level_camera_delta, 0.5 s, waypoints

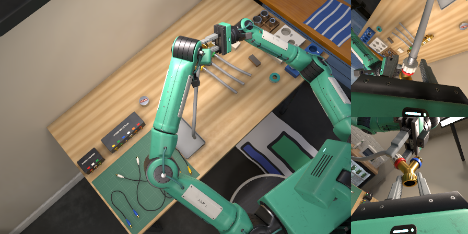R 1 994 654, -75 -34 -56, -4 -83 56, 33. L -16 986 583, 17 93 32, -98 13 13, 50. Camera 2332, -10 93 36, 99 11 0

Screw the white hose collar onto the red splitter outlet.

R500500500499500500467 L502500500481504368500
